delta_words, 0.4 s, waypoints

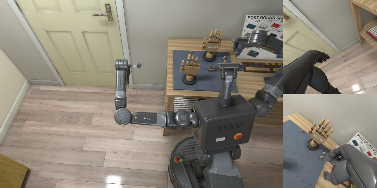R 543 879 893, -1 100 0, 5 0 100, 28, tips 15 25 125, 21 68 125, 4 68 126, -13 69 122, -28 72 109. L -135 1068 876, 0 99 -12, 2 -12 -99, 96, tips 15 12 123, 21 -106 124, 4 -106 125, -13 -107 122, -28 -105 102. Base. Camera 1917, -3 83 56, 100 4 0

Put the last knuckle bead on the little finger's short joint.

R right 28 down 2 away 3 tipaway 0 open 1t500500500i500500500m500500500r500500500l500500500 L left 19 down 97 near 37 tipnear 3 cw 7t500500500i500500500m500499500r500500500l500500501 B500500500
